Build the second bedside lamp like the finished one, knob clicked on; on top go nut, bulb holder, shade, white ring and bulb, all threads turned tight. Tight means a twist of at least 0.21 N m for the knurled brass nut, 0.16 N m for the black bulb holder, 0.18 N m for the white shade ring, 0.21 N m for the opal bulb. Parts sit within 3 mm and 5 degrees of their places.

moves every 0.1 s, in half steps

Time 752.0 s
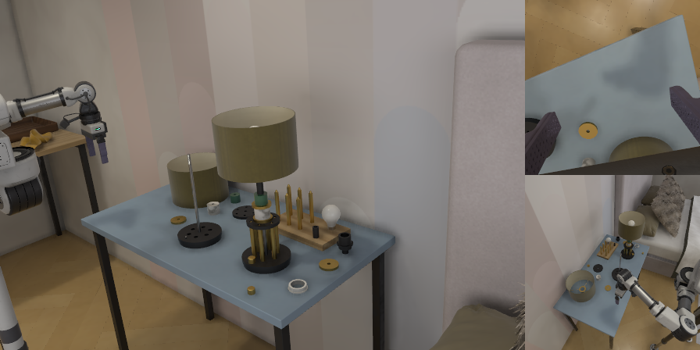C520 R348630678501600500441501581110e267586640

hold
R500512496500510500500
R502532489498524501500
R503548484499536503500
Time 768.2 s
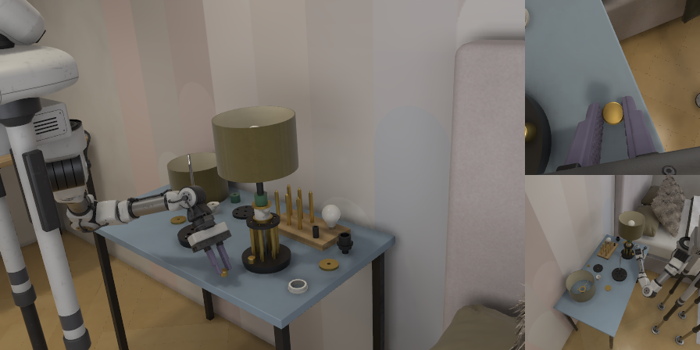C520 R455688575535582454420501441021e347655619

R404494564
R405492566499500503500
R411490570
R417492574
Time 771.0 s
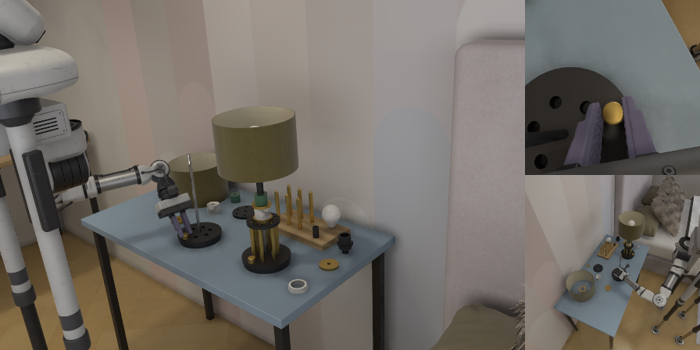C520 R422688635534582454420500441021e322637620

R501514497
R503524497
R503524497
hold
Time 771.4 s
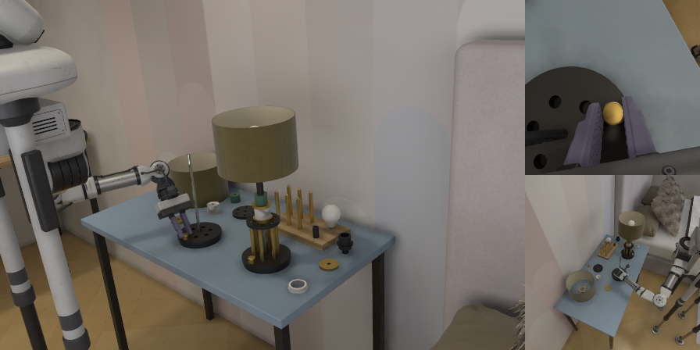C520 R422688635535581453420500441021e322638619

hold
R501510497
R500498500e495490504
R500496500
hold
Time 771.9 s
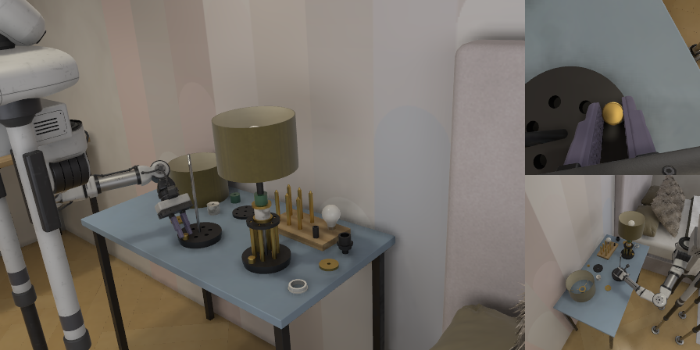C520 R422688635534582454419500441021e322637620

hold
R500496500500500500511
hold
hold
hold
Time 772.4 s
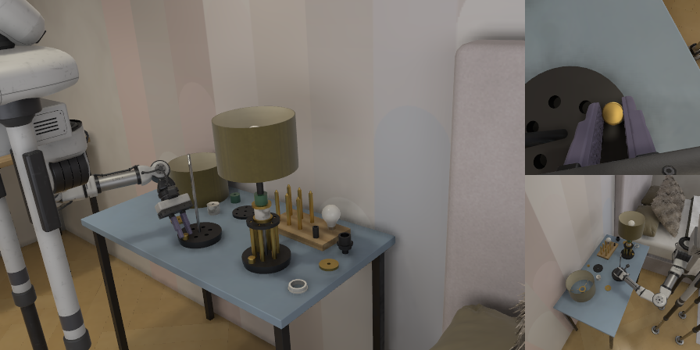C520 R422688635534582454419500441025e322637620

hold
hold
R497494503500498500500
R493484509500496500500
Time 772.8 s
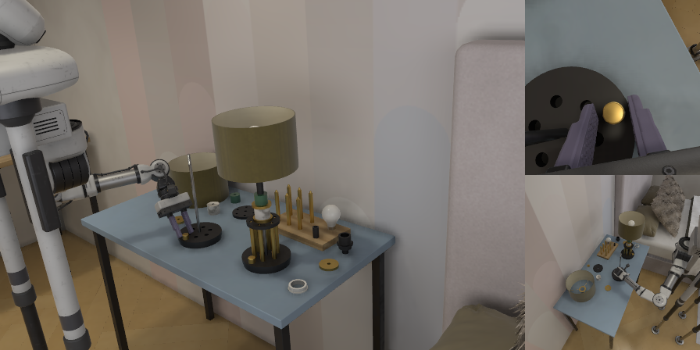C520 R421687635534582454420500440032e321636620

R493476511500492500500
R500478506500486500500
R511482500500480500500
R518484496502476499500
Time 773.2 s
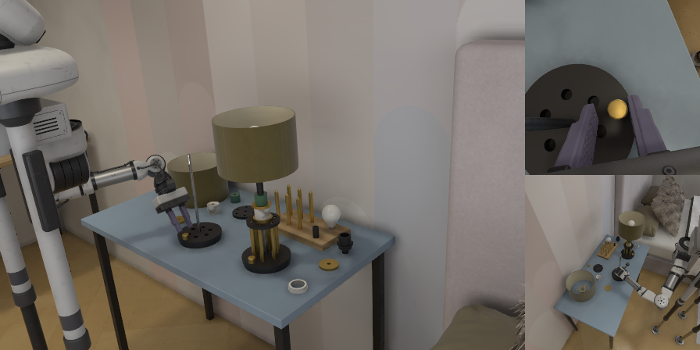C520 R422682636539582458427500432032e319636619

R518488496500480500500
hold
R504500499
hold
hold
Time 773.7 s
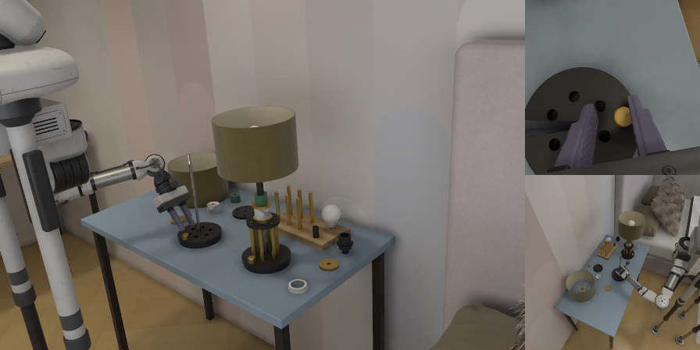C520 R424681636542582461432500427032e319636618

Re497490503
Re490464514
Re488438526
Re489422532
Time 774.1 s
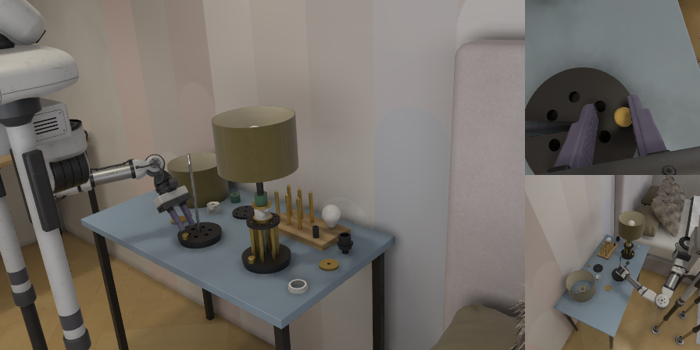C520 R424681636542582461432500427032e317630621

R498500501e492418531
Re498418529
Re504416528
Re510422526
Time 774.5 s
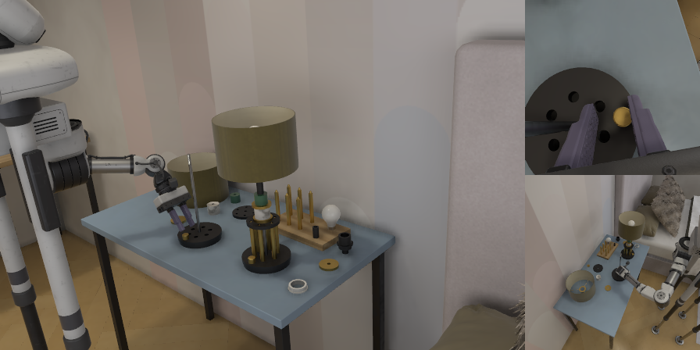C520 R424681636542582461432500427032e317613627

R498500501e513424523
Re516430520
hold
hold
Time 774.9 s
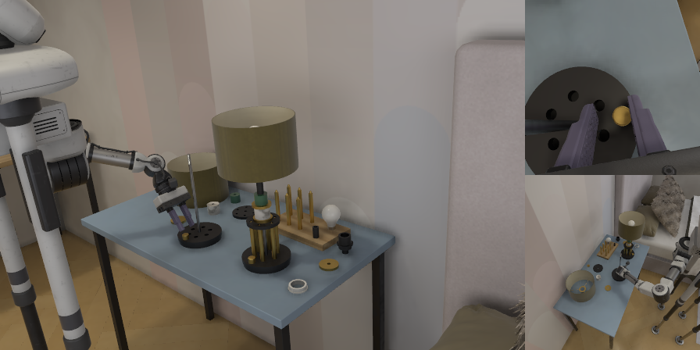C520 R424681636541582461431500427032e320600631

hold
hold
R493492526503498501500e501486502
R489484556503496503500
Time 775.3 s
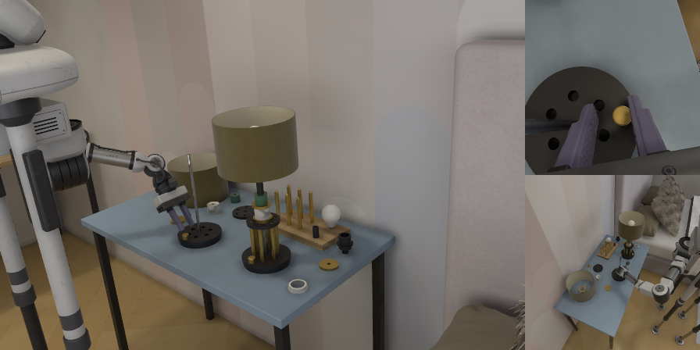C520 R423681637542582461432500427032e320600631

R492476576503494503500
R504474578501494504500
R518472570504492505500
R533472558504494505500
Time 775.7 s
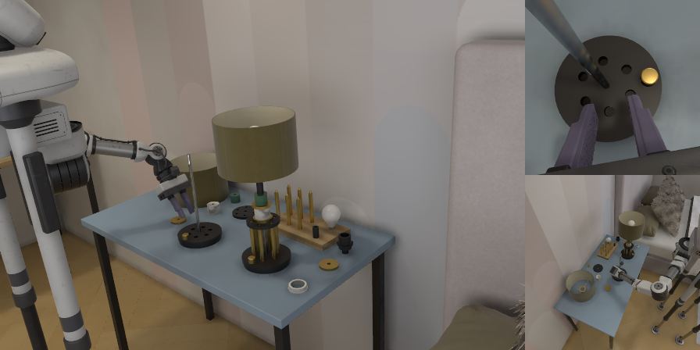C520 R424676652541584465435500424032e323597633

R549472544503494503500e549480527
R561474532503494503500
R577474522504492505500
R589476514504492505500
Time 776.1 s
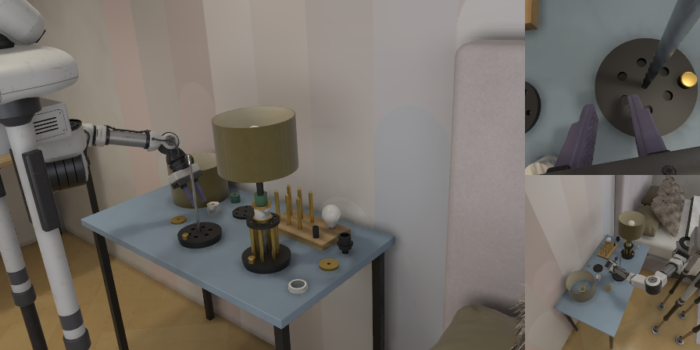C520 R435670659540586468439500421032e335594639

R600474505506492504500
R606474498507490506500e592466523
R612474492507490506500
R611476488505490507500
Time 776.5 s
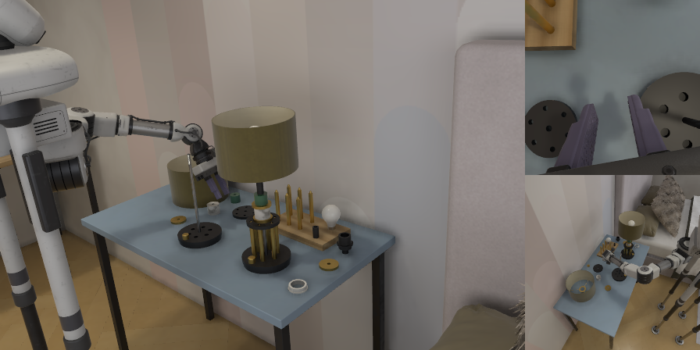C520 R457665659538589474444500417032e353588644

R610478486504490505500
R612480485504490505500e603478502
R613482483504490505500
R613484481505490507500
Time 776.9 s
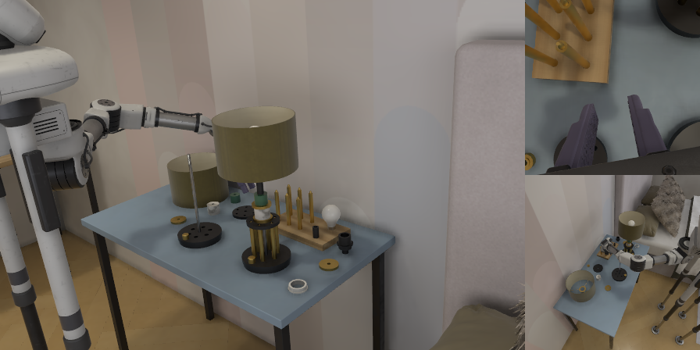C520 R479661656536591478449499414032e374585644

R610486480505490507500
R611488482507490506500e610496475
R611490482506490504500e617500469
R613494481504490505500e617506458
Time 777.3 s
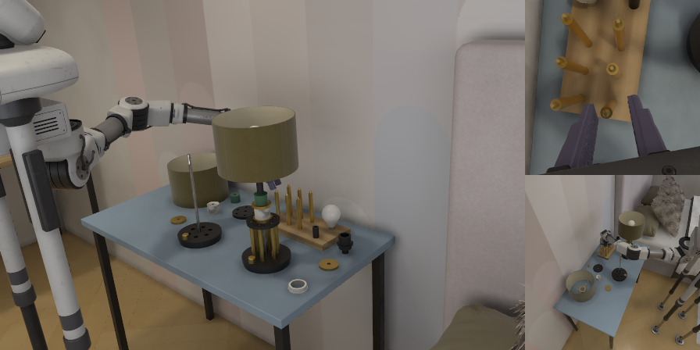C520 R502659652533593484455500411032e397584640

R613498483504492505500e623516447
R608502485504492505500
R589504488
R563506491
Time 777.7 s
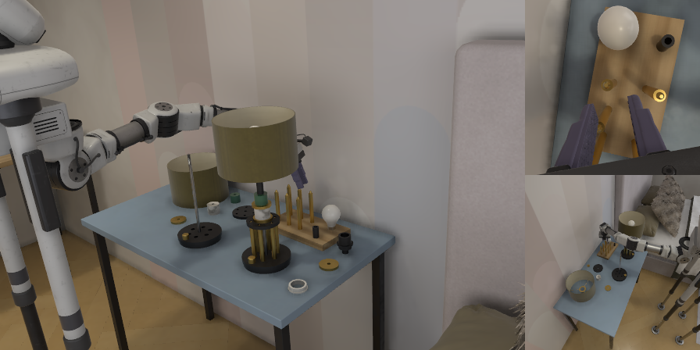C520 R523659649530594486460499408032e421589628

R533504498
hold
hold
hold
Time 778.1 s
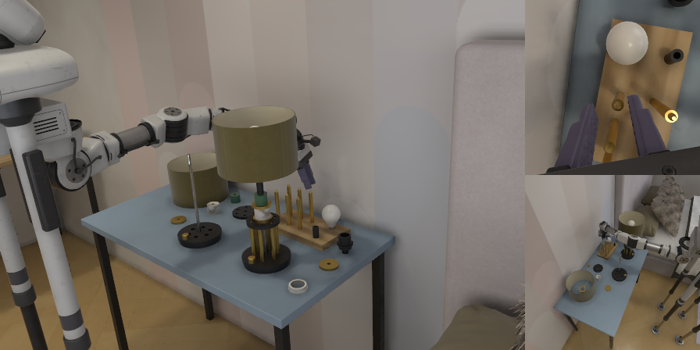C520 R527659648530594487460500408032e426591624

hold
R499526496
R499548492498500501500
R499558492
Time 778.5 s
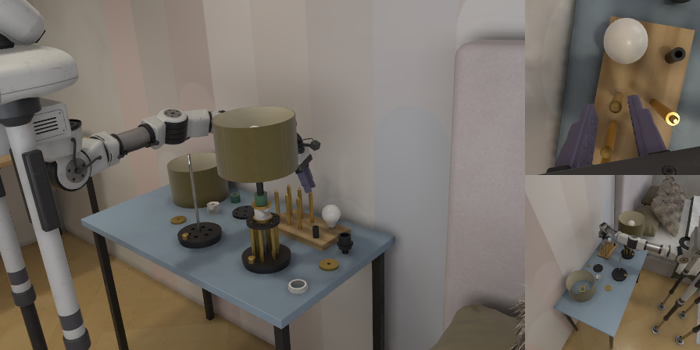C520 R527664648530594486460499408032e426594625

R501542497
R500524500
R500508500
hold
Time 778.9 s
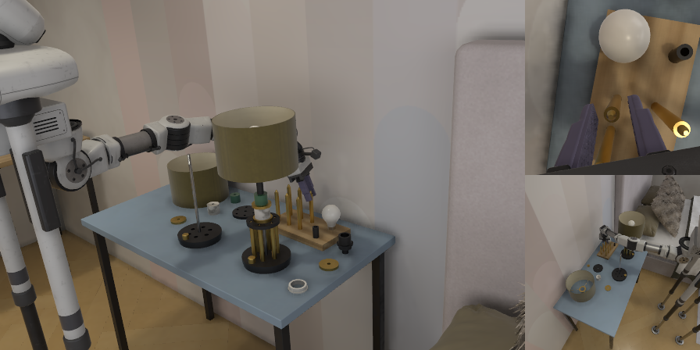C520 R527670647530594486460499408032e426598624

R500500500500500500468
hold
hold
hold
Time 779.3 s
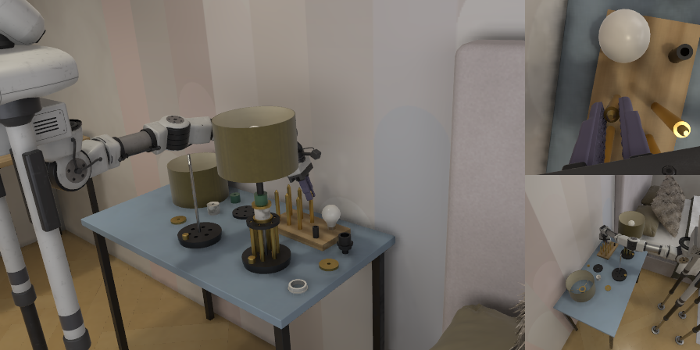C520 R527670648530594486460499408013e426598624

hold
hold
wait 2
R500470500
R497438499e492460507
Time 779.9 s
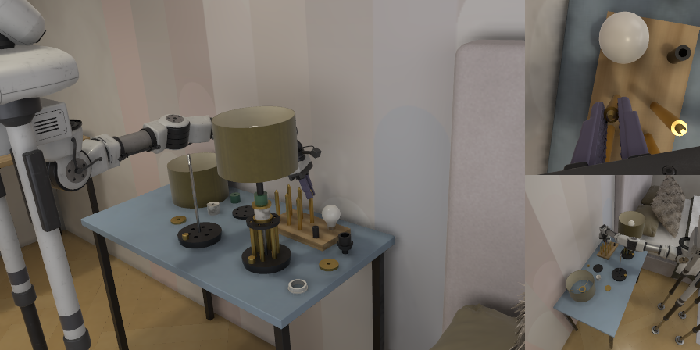C520 R527666647530594486460499408013e426597624

R494408500e485438510
R489402500
R484406502
R475418501500502500500
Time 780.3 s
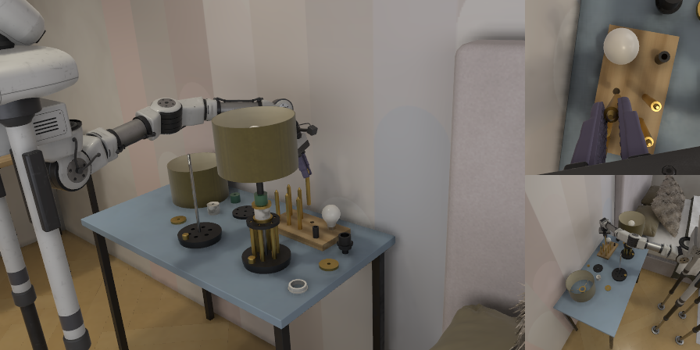C520 R524648647530594486460499408013e422585627

R465430503
R458440501500504500500
R451456501e446456522
R443466502
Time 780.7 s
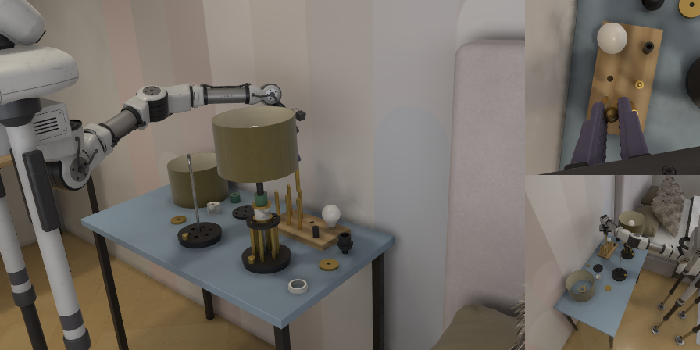C520 R516637648530594486458500409013e412576631

R431480505500502500500
R422490504
R411502508498504501500
R402512511
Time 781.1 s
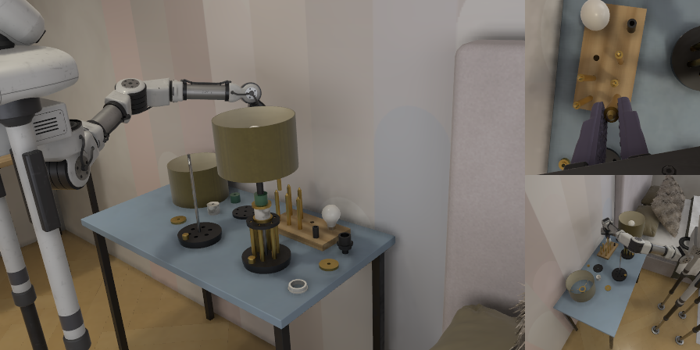C520 R499635649530594486457500410013e396570637

R393520517500504500500e400486523
R387526519501504502500e399488517
R386528526501504502500e400494512
R387526530498504501500e400502508
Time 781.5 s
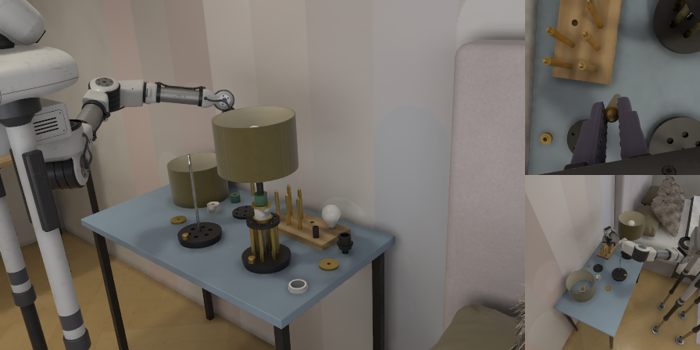C520 R477640653530594486454501411013e375568641

R387522536498504501500e403504503
R389518540498504501500e408506499
R389516540501504502500e410506493
R392516537501504502500e415506489
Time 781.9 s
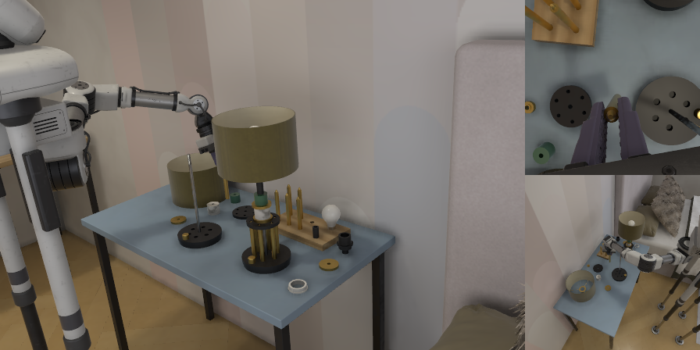C520 R454644661529594485452501412013e356569641

R401514522e420506485
R413514507498504501500e430502484
R424516486
R430522467
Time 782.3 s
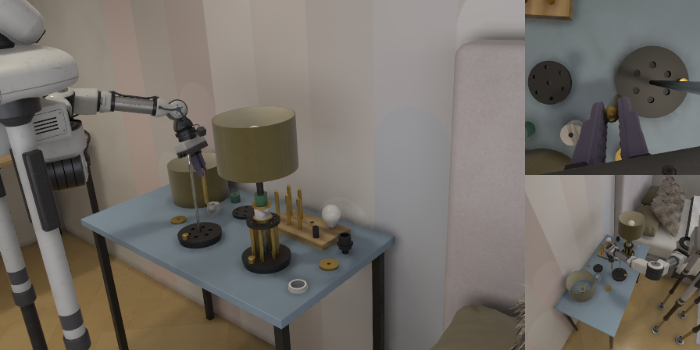C520 R437647661529594484450500413013e341570637

R433530446501502502500
R436536432501504502500e440492471
R448544430e452494475
R461550438498504501500e464502484
